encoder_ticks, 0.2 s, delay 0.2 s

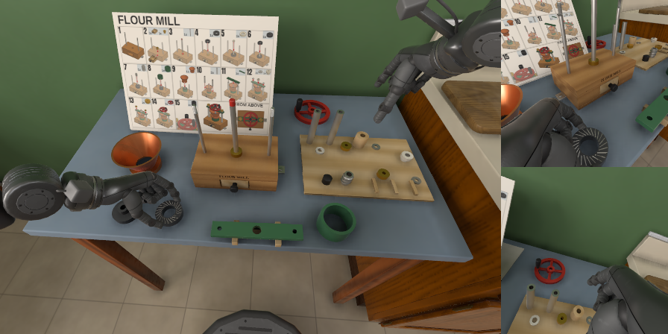R joints 121 57 -102 109 -105 67 -103, 547 -224 1003, 7 26 -96, 97 -26 0, 72, tips 15 -13 123, 15 106 124, 6 44 74, -10 40 66, -22 39 60. L joints 42 84 -55 129 -91 32 -153, 363 206 830, -19 -51 -84, -94 34 0, 32, tips 15 -14 124, 15 -78 125, 6 -44 64, -9 -41 57, -21 -41 52. Torso joints 213. Base. Head 4 45. Camera 133 6 1292, 61 4 -79, 6 -100 -1
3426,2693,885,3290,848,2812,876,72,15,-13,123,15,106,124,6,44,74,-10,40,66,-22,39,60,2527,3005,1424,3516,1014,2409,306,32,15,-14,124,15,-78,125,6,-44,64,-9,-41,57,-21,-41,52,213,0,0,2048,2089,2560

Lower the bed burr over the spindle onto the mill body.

3426,2693,885,3290,848,2812,876,72,15,-13,123,15,105,124,6,43,74,-10,40,65,-21,39,60,2624,2986,1510,3581,860,2551,666,17,16,-32,121,17,-59,122,6,-45,62,-10,-41,57,-21,-41,51,213,0,0,2048,2089,2560
